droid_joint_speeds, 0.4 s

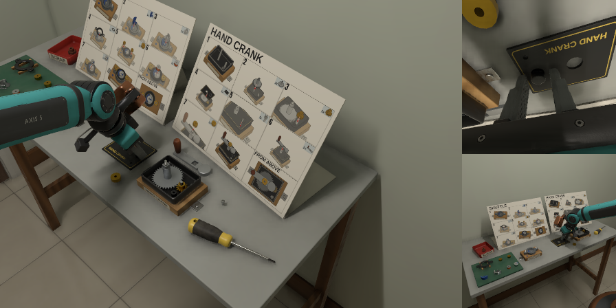R joints -39 -8 124 -12 44 29, 514 324 822, 35 11 -93, -29 96 0, 29. Base. Camera 346 -488 1602, 34 62 -71, 88 -48 0

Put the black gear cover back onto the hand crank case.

[0.00, 0.00, 0.00, 0.00, 0.00, 0.00, 0.74, 0.000, 0.000, 0.000]
